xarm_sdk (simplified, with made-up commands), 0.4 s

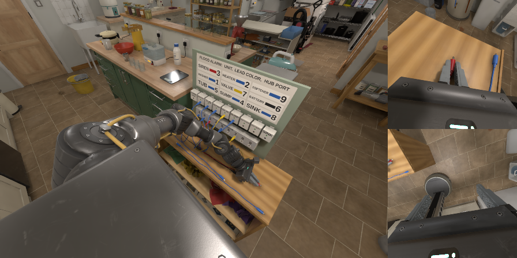R 391 -383 442, 0 0 -100, 0 -100 0, 110. L 544 76 16, 24 -73 -64, -95 -31 0, 11. Base. Head 48 47. Camera 103 59 745, 46 51 -73, 74 -67 0
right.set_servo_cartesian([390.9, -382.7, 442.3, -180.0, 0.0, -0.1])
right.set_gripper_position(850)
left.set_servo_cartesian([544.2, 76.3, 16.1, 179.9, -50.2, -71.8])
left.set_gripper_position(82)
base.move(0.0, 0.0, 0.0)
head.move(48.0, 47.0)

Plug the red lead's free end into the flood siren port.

right.set_servo_cartesian([391.0, -382.6, 442.6, -180.0, 0.0, -0.1])
left.set_servo_cartesian([533.8, 112.0, 75.7, 180.1, -50.2, -61.2])
left.set_gripper_position(1)
base.move(0.1, 0.0, 0.0)
head.move(47.8, 47.0)
